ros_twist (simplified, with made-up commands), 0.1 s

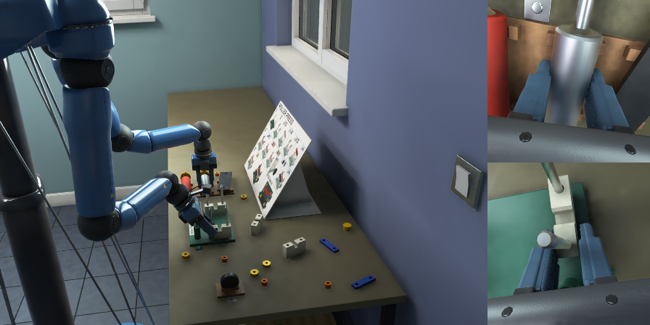R 397 -83 46, 54 -18 -82, -32 -95 -1, 25. L 521 256 27, 0 0 -100, 95 -32 0, 37. Base. Camera -76 -1279 868, 41 81 -42, 89 -46 -3

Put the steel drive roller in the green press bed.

right_twist: {linear: {x: 0.000, y: 0.000, z: 0.000}, angular: {x: 0.00, y: 0.00, z: 0.00}}
right_gripper: {position: 0.033}
left_twist: {linear: {x: 0.002, y: 0.001, z: -0.003}, angular: {x: 0.00, y: 0.02, z: 0.00}}
left_gripper: {position: 0.029}
cmd_vel: {linear: {x: 0.000, y: 0.000}, angular: {z: 0.00}}
